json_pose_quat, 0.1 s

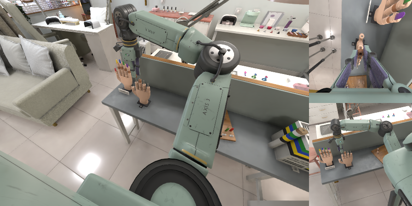R 673 309 219, 0 0 -100, 100 7 0, 15. Base. Camera 229 28 565, 62 23 -75, 35 -93 0
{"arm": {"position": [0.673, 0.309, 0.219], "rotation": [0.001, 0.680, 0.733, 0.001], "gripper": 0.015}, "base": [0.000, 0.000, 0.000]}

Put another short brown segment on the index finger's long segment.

{"arm": {"position": [0.674, 0.309, 0.210], "rotation": [0.001, 0.679, 0.734, 0.001], "gripper": 0.005}}
